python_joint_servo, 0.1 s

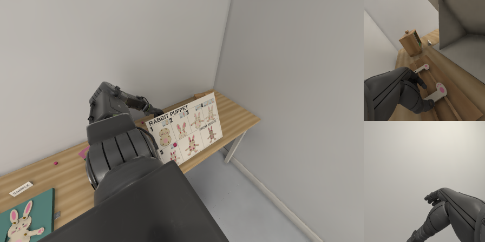R joints 52 72 -23 128 41 -61 129, 541 -278 548, 75 63 -21, 65 -76 5, 81, tips 13 -10 103, 18 89 104, 3 90 105, -11 90 102, -24 88 86. L joints -3 84 -50 52 2 43 95, 312 646 44, 1 -25 -97, -100 -5 0, 16, tips 13 -20 104, 13 -60 105, 6 -36 62, -8 -34 55, -18 -32 50. Torso joints 759. Base. Head 56 46. Camera 97 68 670, 39 58 -72, 83 -56 0
right.servo_j([0.910, 1.258, -0.401, 2.242, 0.713, -1.072, 2.254])
right.gripper.move(0.081)
right.move_thumb(0.013, -0.010, 0.103)
right.move_index(0.018, 0.089, 0.104)
right.move_middle(0.003, 0.090, 0.105)
right.move_ring(-0.011, 0.090, 0.102)
right.move_little(-0.024, 0.088, 0.086)
left.servo_j([-0.060, 1.464, -0.869, 0.911, 0.030, 0.749, 1.662])
left.gripper.move(0.016)
left.move_thumb(0.013, -0.020, 0.104)
left.move_index(0.013, -0.060, 0.105)
left.move_middle(0.006, -0.036, 0.062)
left.move_ring(-0.008, -0.034, 0.055)
left.move_little(-0.018, -0.032, 0.050)
torso.move(0.759)
base.move(0.000, 0.000, 0.000)
head.move(0.978, 0.804)

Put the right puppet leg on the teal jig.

left.servo_j([-0.045, 1.440, -0.869, 0.892, 0.007, 0.748, 1.666])
left.move_thumb(0.013, -0.019, 0.104)
left.move_index(0.013, -0.059, 0.105)
left.move_ring(-0.008, -0.034, 0.054)
left.move_little(-0.017, -0.032, 0.051)
head.move(0.976, 0.804)
